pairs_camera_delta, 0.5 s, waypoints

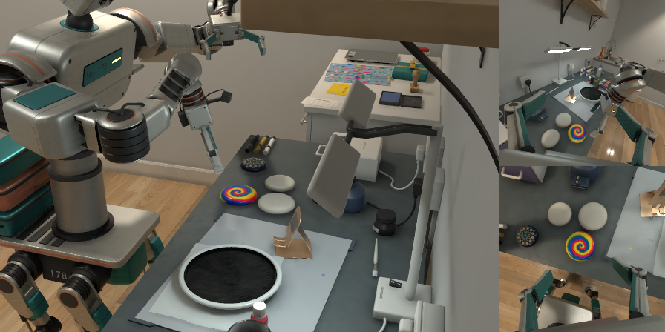R -93 -20 1583, 29 83 47, 17 44 -88, 126. L -36 -315 1621, 20 68 -71, -98 12 -17, 144. Camera 816, 1 -90 -44

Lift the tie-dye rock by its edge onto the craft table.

done
